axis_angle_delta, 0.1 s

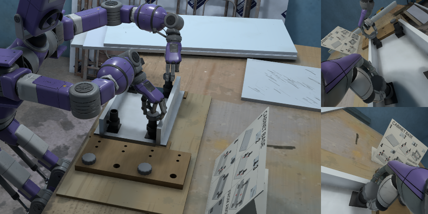R 552 -5 906, 0 0 -100, 94 -33 0, 42, tips 12 16 124, 25 74 125, 7 73 125, -10 42 57. L 554 295 906, 0 0 -100, -25 97 0, 42, tips 21 -16 124, 24 -73 125, 5 -73 125, -10 -42 56. Base. Camera 854 -1510 1941, -15 82 -55, 98 21 5

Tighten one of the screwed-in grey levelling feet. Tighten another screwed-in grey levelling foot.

right position: -0.1 0.1 0.0; rotation: 0.00 0.00 1.00 5.0; gripper: 4.4; thumb: 0.0 0.0 0.0; index: 0.0 0.2 0.0; middle: 0.0 0.2 0.0; ring: 0.0 0.0 0.1
left position: 0.0 0.1 0.0; rotation: 0.00 0.00 1.00 5.0; gripper: 4.4; thumb: 0.0 0.0 0.0; index: 0.0 -0.2 0.0; middle: 0.0 -0.2 0.0; ring: 0.0 0.1 0.1
base: 0.0 0.0 0.0
